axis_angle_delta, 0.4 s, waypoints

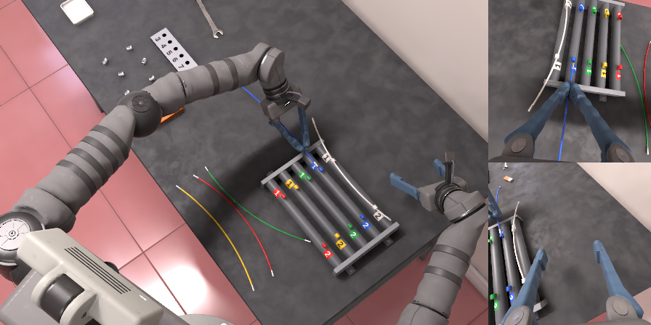R 738 -270 78, 41 57 -71, 80 -60 -2, 100. L 656 13 58, -18 -54 -82, -95 31 0, 2. Camera 39 -349 1539, 30 28 -91, 58 -81 -6

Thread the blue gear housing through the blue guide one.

right position: 0.0 0.0 0.0
left position: -0.3 -1.1 -0.1; rotation: 0.19 -0.39 0.90 0.2; gripper: 0.0
